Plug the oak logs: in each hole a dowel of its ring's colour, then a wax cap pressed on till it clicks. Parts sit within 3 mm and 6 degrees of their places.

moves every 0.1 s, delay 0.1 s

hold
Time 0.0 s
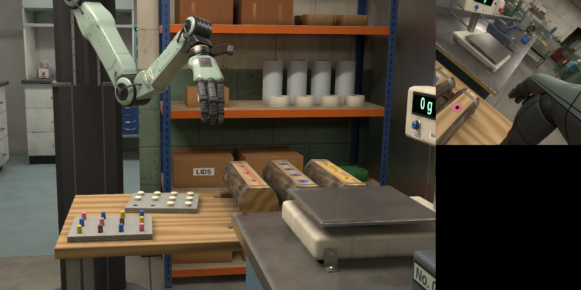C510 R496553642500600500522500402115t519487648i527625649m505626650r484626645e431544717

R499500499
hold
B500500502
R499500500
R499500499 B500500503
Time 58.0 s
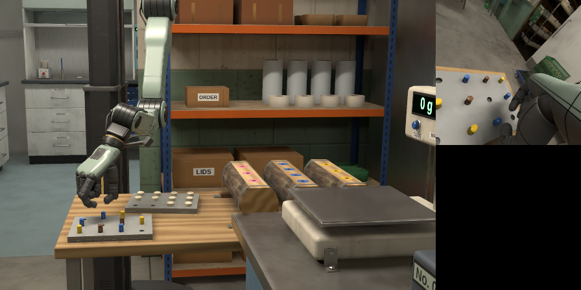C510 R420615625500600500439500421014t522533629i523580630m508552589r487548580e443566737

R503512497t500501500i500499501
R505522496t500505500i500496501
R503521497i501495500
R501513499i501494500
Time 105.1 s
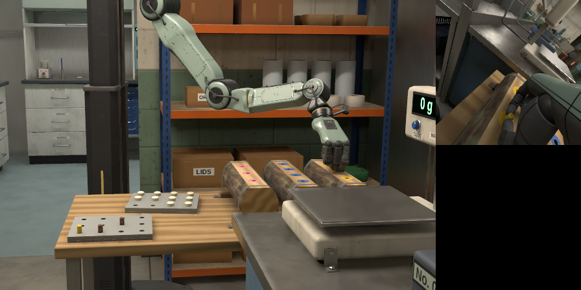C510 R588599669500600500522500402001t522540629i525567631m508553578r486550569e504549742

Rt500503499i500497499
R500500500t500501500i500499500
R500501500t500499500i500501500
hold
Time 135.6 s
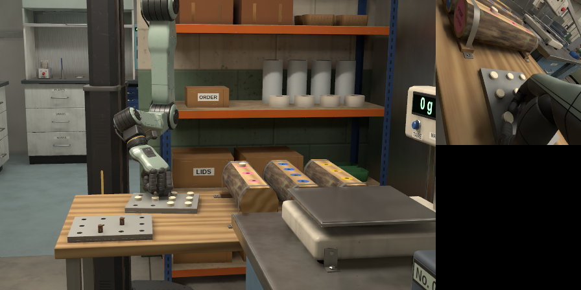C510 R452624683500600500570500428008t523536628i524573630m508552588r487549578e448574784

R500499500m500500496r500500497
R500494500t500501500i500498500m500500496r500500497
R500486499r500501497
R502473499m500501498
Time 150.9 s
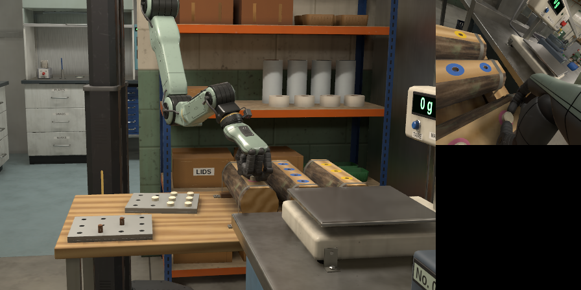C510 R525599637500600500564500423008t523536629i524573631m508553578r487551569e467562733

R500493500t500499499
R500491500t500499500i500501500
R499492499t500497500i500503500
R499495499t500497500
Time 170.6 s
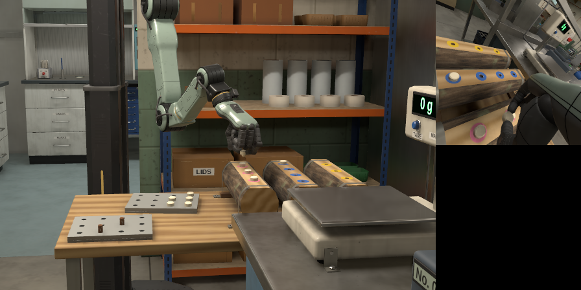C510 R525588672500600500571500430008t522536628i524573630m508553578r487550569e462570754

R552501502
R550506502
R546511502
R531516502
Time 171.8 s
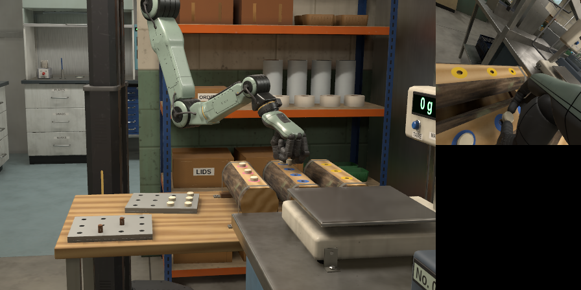C510 R554595673500600500571500430008t522536628i524573630m508553578r487550569e473567750

R499507500
R500507500
R500505500
R500505501
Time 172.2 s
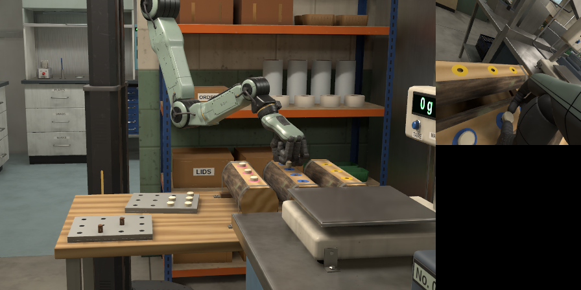C510 R554597673500600500571500430008t522536628i524573630m508553578r487550569e473567750

R500505501
R500504500
R500504500
hold
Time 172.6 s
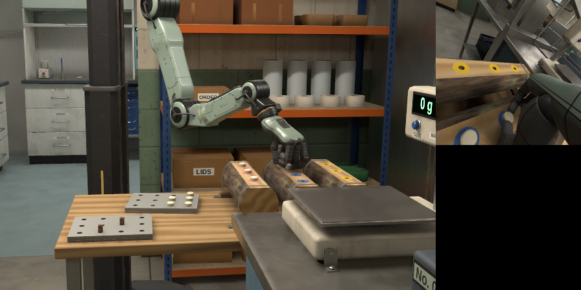C510 R554599673500600500571500430008t522536628i524573630m508553578r487550569e472567751

Rt500501500
Rm500500501r500500501
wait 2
R500500500t500501500i500499500
Rt500499500i500501500m500500499r500500499
R500499500
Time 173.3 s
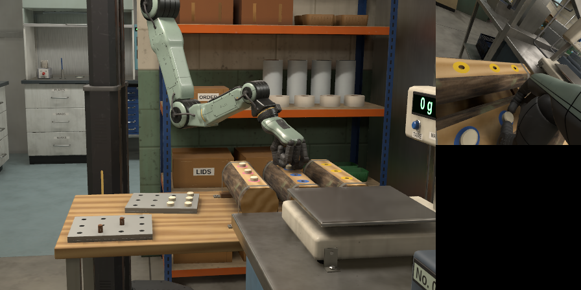C510 R554599673500600500571500430009t522536629i524574630m508553579r487550570e472567751

R500497500t500499500i500501500
R500492500t500499500i500501500
R500489500t500497500i500502500
R500492499
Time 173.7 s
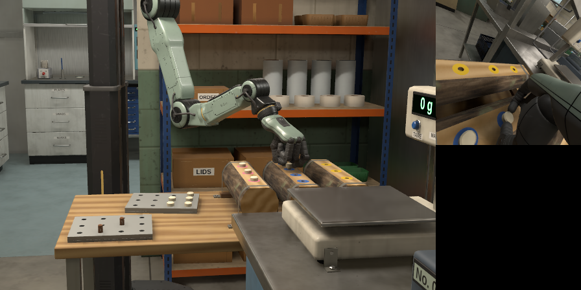C510 R554596673501600500571500430011t522534629i524575630m508553578r487550569e473567750

R500495499t500499500i499503500m500499503r500499503
Rt500501500m500499507r500499506
Rm500500507r500499507
Rt500501500m500500507r500499506
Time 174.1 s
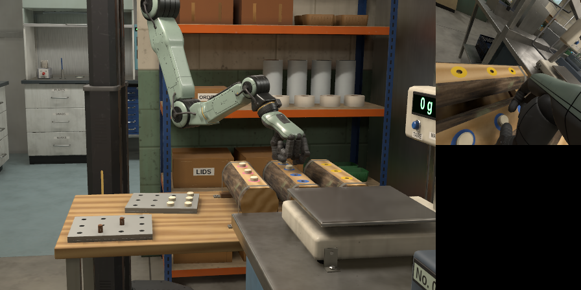C510 R554595673500600500571500430013t522533629i523578630m508552584r487549575e473567750

hold
Rt500502500i500499500m499500504r500500503
Rt500505500i500495500
R500501499m500500501
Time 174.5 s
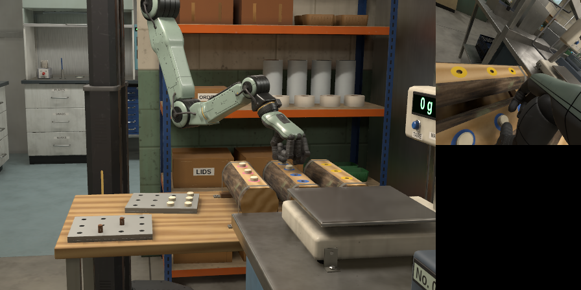C510 R554595673500600500571500430010t522535629i523577630m508552590r487548580e473567750

R499502500i501495500
Rt500502500i501495500
R500501500i501495500
R500502500t500502500i500496500
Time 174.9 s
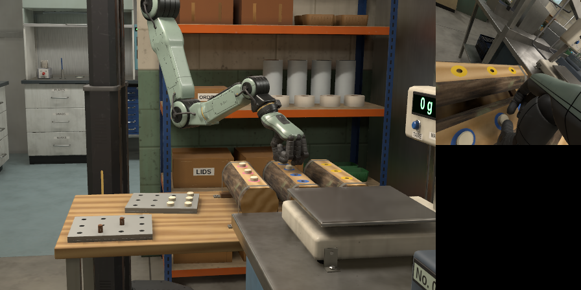C510 R554596673500600500571500430003t522539629i525570631m508552590r487549580e473567750

R500507500t500503500i500497500
R500512500t500504500
R500515501t500504500
R499518501
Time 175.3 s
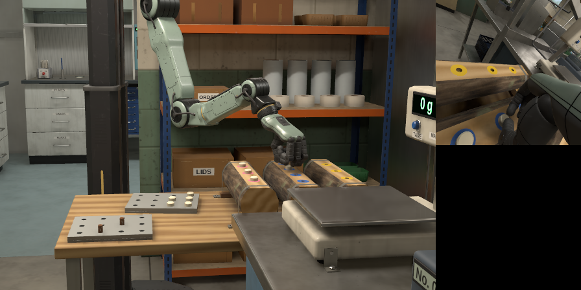C510 R554597672501600499571498430000t522542628i525568630m508552590r487549580e473567750

R499518501t501499500
Rt501501500i500497500m500500497r500500497
Rt501502500m500499496r500500496
Rm500500496
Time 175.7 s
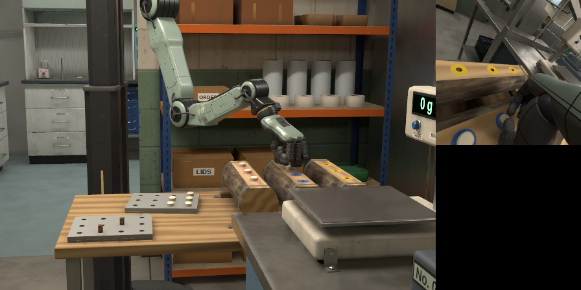C510 R554598672502600499571498430000t522541626i525567628m508552587r487549577e473567750

R499514502m500500497r500500497
R499504502t500499502i499503502m500500499r500500499
R498493502t500492503i498511502m500500503r500500502
R498485501t501488503i498516502m500500503r500500505
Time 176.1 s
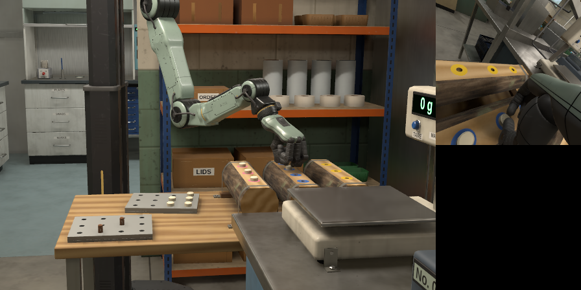C510 R554597673500600500571500430003t522539628i524571630m508552586r487549576e473567750

R495478501t500488503i498513501m500500503
R481479503t500494500m500500502
R465484504
R455492504
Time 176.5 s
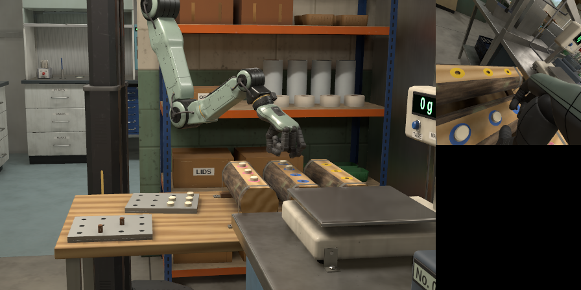C510 R546588674501600500571499430020t522529629i522584631m508552589r487549580e470568751

R451497505500500501500
R450501506
R450503505
R450505505
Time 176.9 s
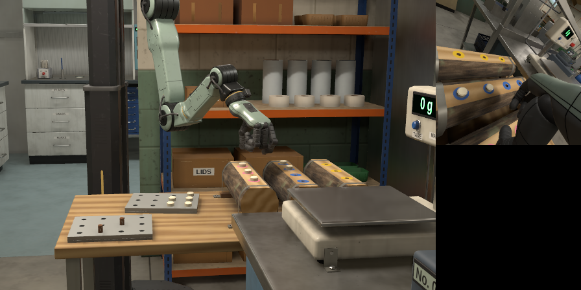C510 R524588676501600499571499430020t522529629i522584631m508552589r487549580e459572759

R450506505
R451508505
R451511505501501501500
R452515505
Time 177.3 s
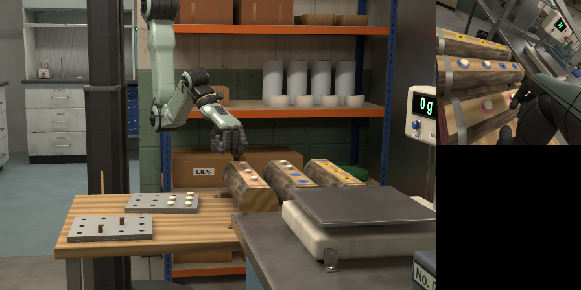C510 R502591678500600500571499429020t522528629i522584631m508552589r487549580e450574768

R454519505
R458524505
R462530504
R470536503
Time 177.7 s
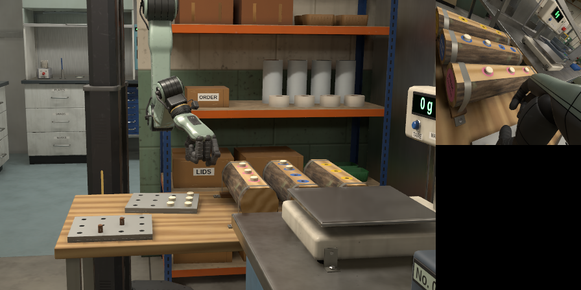C510 R483602681500600500571500429020t522528629i522584631m508552589r487549580e447574778

R479539503
R488533502
R496523501
R499511500
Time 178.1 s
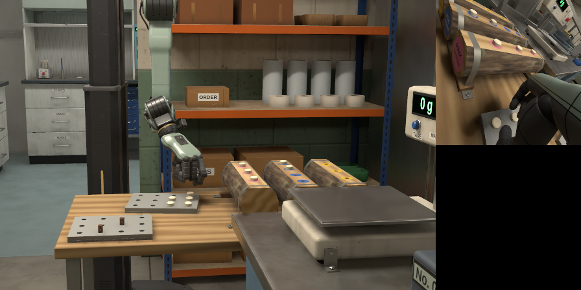C510 R477616681500600500571500429020t522528629i522584631m508552589r487549580e446574784

R500504500
hold
hold
R502509502t500502500i500498500
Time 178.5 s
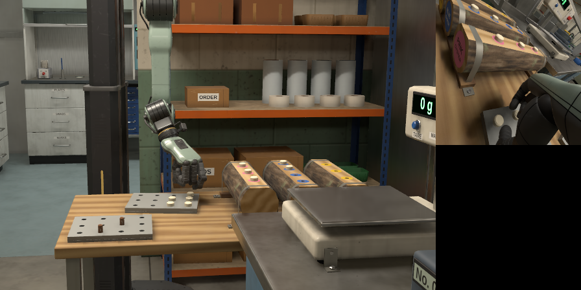C510 R477617681500600500571500429020t522528629i522584631m508552589r487549580e446574784

R504517504t500505500i501495500
R503517504i501495500
R501512501i501495500
R500506500i500495500
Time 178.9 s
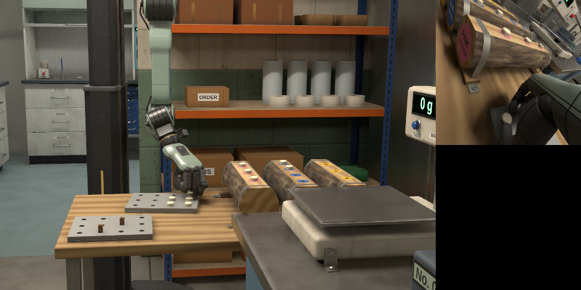C510 R478624683500600500570500429013t522533629i523579631m508552589r487549580e446574786

Rt500501500i500495500
R500501500t500502500i500495500
Rt500504500i501495500
Rt500502499i500498500
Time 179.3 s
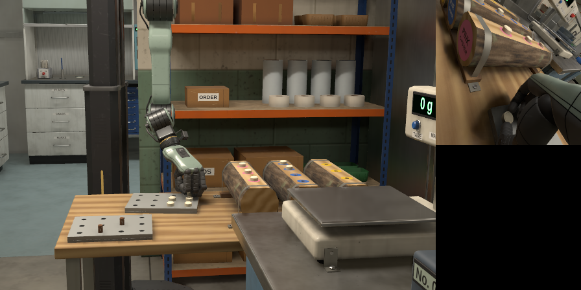C510 R478624682500600500570500429008t522535629i524573630m508552589r487549580e446574786

Rr500500499
Rt500502498i500498498m500500497r500500496
Rm500500496
R500500500i500497499m500500496r500500496
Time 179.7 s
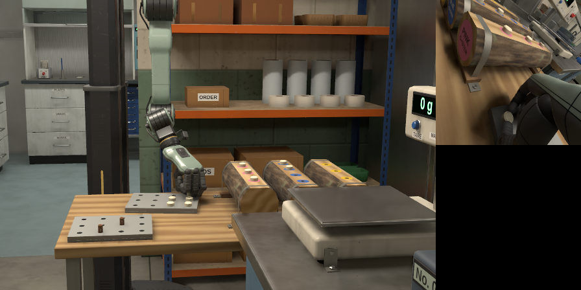C510 R478624682500600500570500429007t522536628i524573630m508552586r487549577e446574786

R500494500t500501500m500500496r500500497
R500485500i500497500r500501497
R502474499m500501498
R506465498
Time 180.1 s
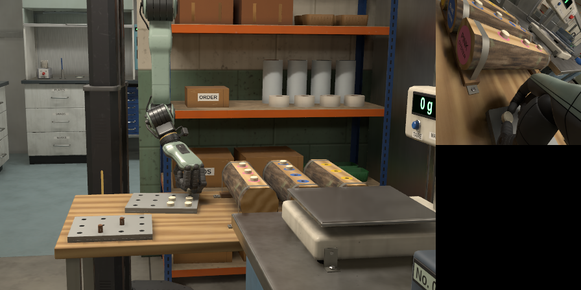C510 R478618682500600500570500429007t522536629i524573631m508552582r487550573e446574785

R514460495500501500500
R522459492
R531462489t500502499
R537469487m500500499
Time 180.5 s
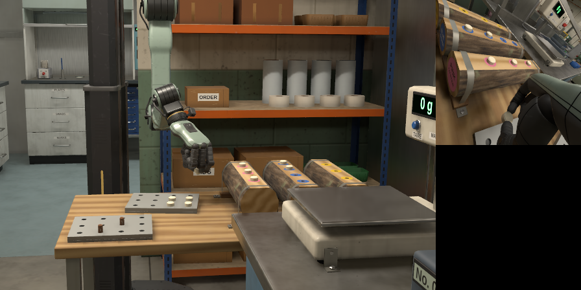C510 R488600679499600499570500428008t522536629i524573631m508553582r487550573e447574776

R541476486i501496498m500500498r500500499
R543480485500501499500t501504498i501495498m500500498r500501498
R545485484t501503499m500500498r500501498
R546488484
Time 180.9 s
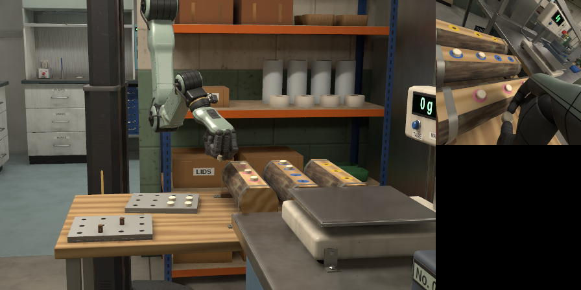C510 R507591672500600500569500428007t523536629i524572630m508553580r487551571e453573762

R547491484t500504499m500500499r500500499
R547493483500501500500m500500499r500500499
R548495483t500504498
R548497484
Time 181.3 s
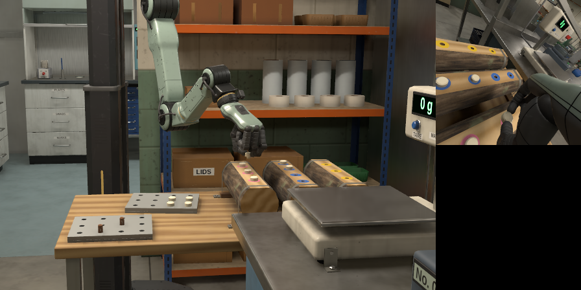C510 R528588665499600501568501427007t522536629i524572630m508553578r487551570e464569749

R547499484499501499500
R546501483
R545506484
R541511486
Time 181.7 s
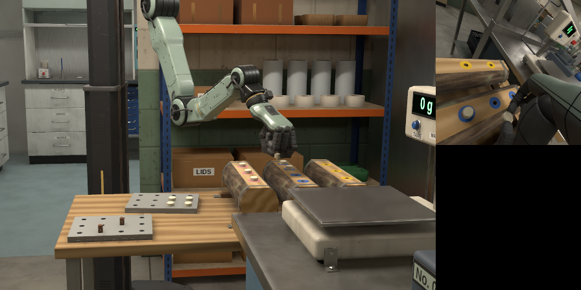C510 R549588658499600501568501426007t522536629i524572630m508553578r487551570e476562740

R527516490
R512517495
R503512499
hold
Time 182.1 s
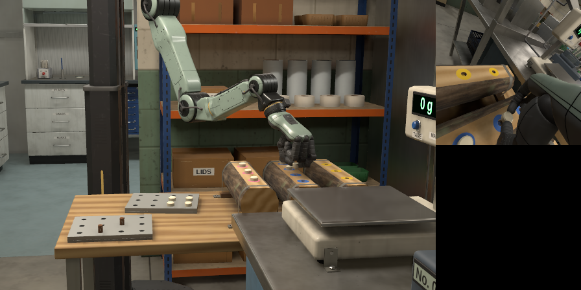C510 R557594655499600500568501426007t522536629i524572630m508553578r487551570e480560738

Rt500502499i500497499
Rm500500502r500500501
Rr500499502
R499504499m500500503
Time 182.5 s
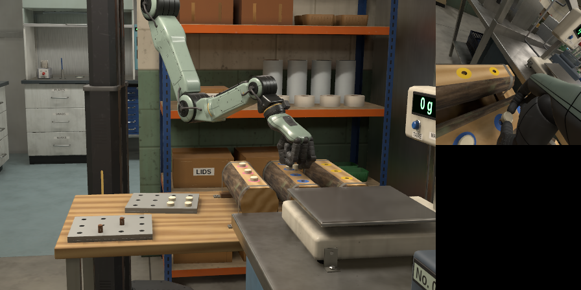C510 R556595655500600500568500426007t522536629i524572631m508553580r487550571e480560738

R499508499r500499502
R499507500
R500505500
R500504500
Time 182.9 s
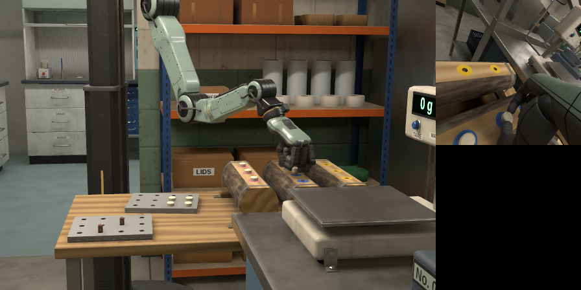C510 R556597655500600500568500426007t522536629i524572631m508553582r487549573e479561738

R500504500
R500504500
R500504500
hold
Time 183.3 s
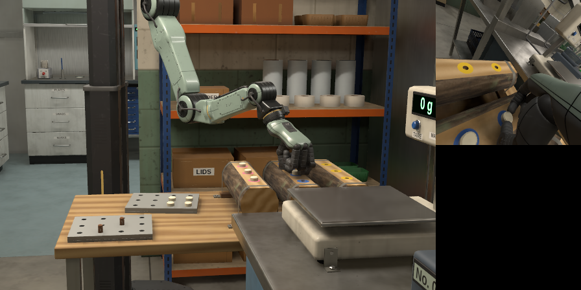C510 R556599655500600500568500426007t522536629i524572631m508553582r487549573e479561738

hold
Rt500501499i500498499
R500500500t500501500i500499500
R500498500t500499500i500501500
R500496500
R500493500t500499500
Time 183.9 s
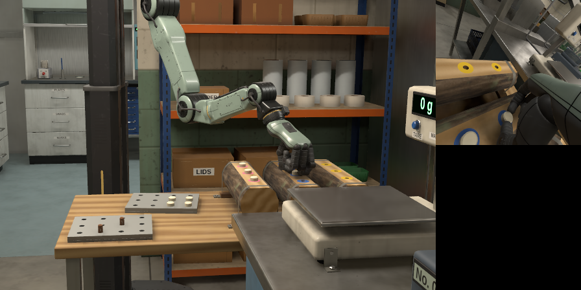C510 R556599655500600500568500426009t522535629i524574631m508553582r487549573e479561738

R500491500t500499500i500501500
R500492500t500496500i499503500
R500495500i499503500
Rt500499500i500504500m500500502r500500502
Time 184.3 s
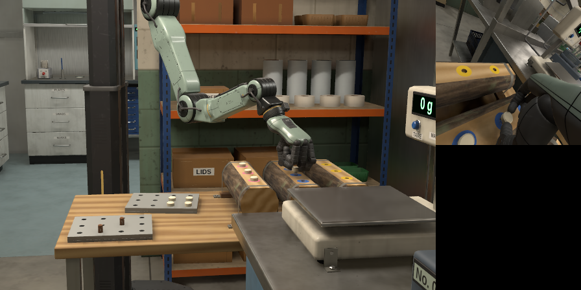C510 R556595655500600500568500426013t522532629i523576631m508553582r487549573e479560738

Rt500502500m500499505r500499504
Rm500499506r500499505
Rr500500504
Rt500502500i500498500m499500503r500500503
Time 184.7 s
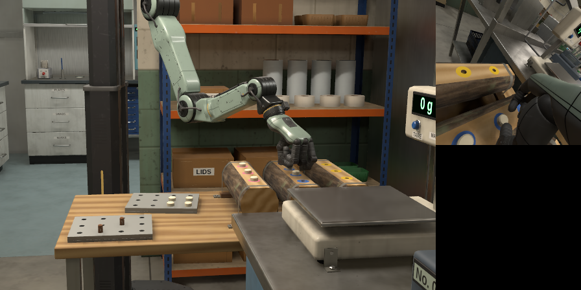C510 R556595654500600500568500426013t522533629i524579631m508552587r487548577e479560738

Rt500505500i500494500
R501501500
Ri501494500
R500501500i501494499
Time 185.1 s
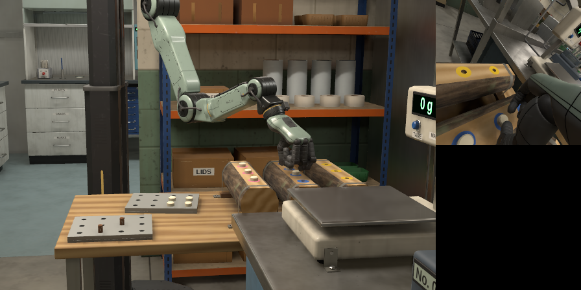C510 R556596654500600500568500426006t522538629i524574631m507552589r487548579e480560738

R500502500t500502499i501494499
R500503500t500502500
R500507500t500503500
R500512501t500504500
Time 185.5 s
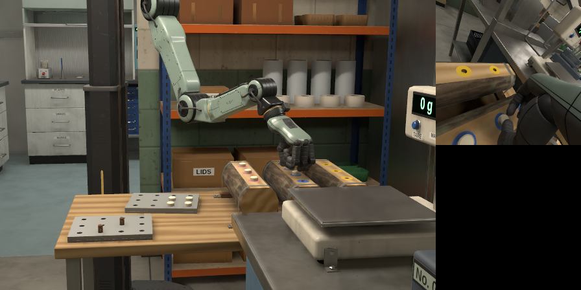C510 R556597654500600500568500426001t522540629i525568630m507552589r487548579e479560738

R499515501t500504500
R499517502t500500501i499501501
R499517501t501500500i500499500m500501499r500500499
R499517501t501501500i500497500m501500496r500500496
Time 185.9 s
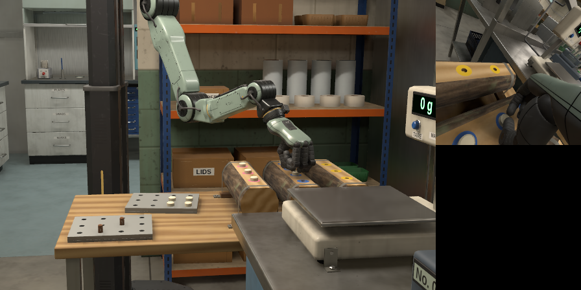C510 R557597654501600499568498426000t522543627i525568629m507552589r487548579e479560738

hold
Rm500500496r500500496
R499514502i500498501m500500497r500500497
R499504502t500498502i499503502m500500499r500500499
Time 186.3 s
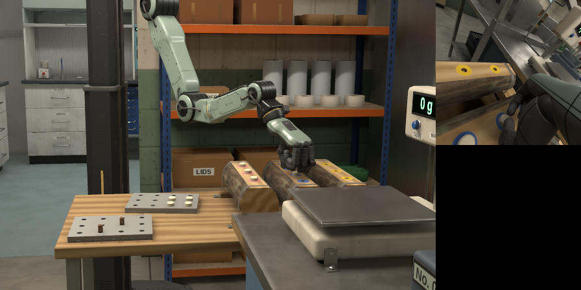C510 R557598654501600499568499426000t522542626i525567628m508552584r487548575e479560738

R498493502t500491504i498511502m500500503r500500504
R498484501t500486502i498516502m500501504r500500506
R494477501i498513501m500500503
R479479504m500500503
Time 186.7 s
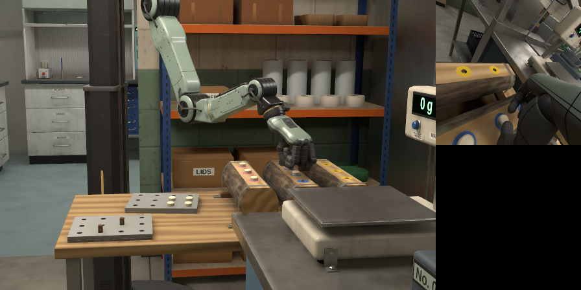C510 R556593654500600500568500426016t522531629i523580630m508553587r487548579e479560738

R463485506
R453492506
R449497506501499500500
R448501507
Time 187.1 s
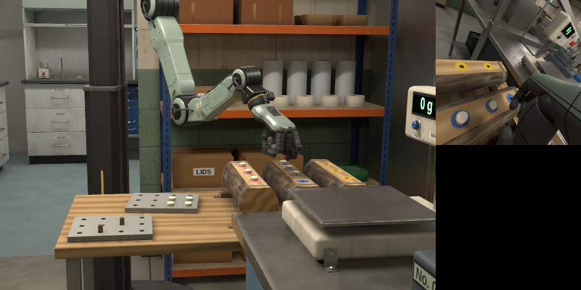C510 R540588657500600499568499427021t522528629i522584631m508552589r487548580e469565743

R448502507
R448503507
R448504507
R449506507500499501500
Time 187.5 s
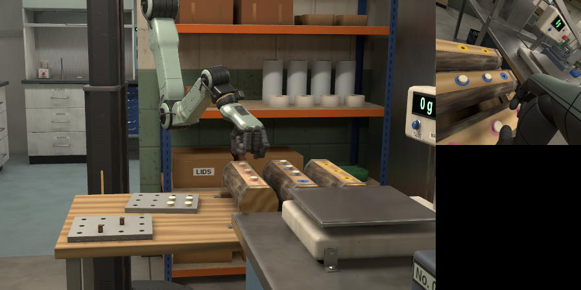C510 R517588660501600500568499427021t522528629i522584631m508553589r487548580e459570750

R449507507
R449509507
R449511507
R451514507501499500500
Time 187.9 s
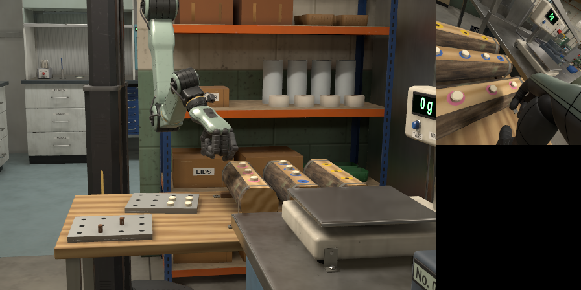C510 R494591664501600499569499428021t522528629i522584631m508553589r487548580e451573759

R452518506
R455523506
R458529506
R466535505
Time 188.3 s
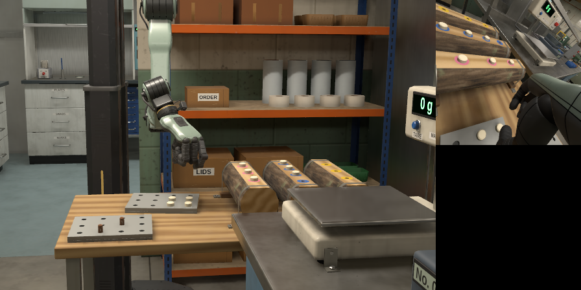C510 R474600667501600500570499428021t522528629i522584631m508553589r487548580e447574766

R475538504500499501500
R486533502
R494524501
R498512500
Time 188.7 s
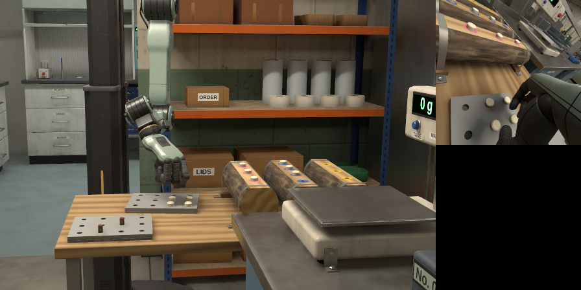C510 R464615668501600500571499429021t522528629i522584631m508553589r487548580e446574770

R500503500
hold
hold
R502509502t500502500i500498500
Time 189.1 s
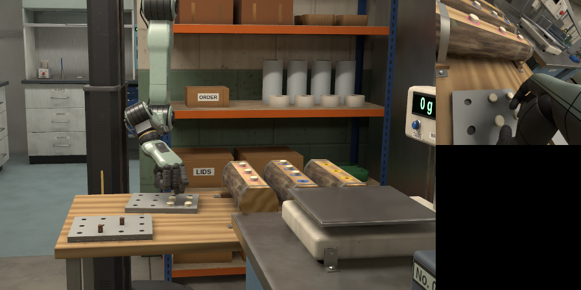C510 R464617668501600500570500429021t522528629i522584631m508552589r487548580e446574771

R504518503t500505500i500495500
R503517503
R501512502i500495500
R500506500i500495500
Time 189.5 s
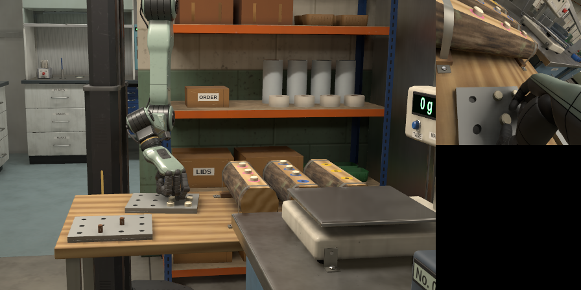C510 R465623669500600500570500429014t522533629i523580631m508552589r487548580e446574772

Rt500501500i500495500
Rt500502500i500495500
Rt500503500i500496500
Rt500504500i500496501
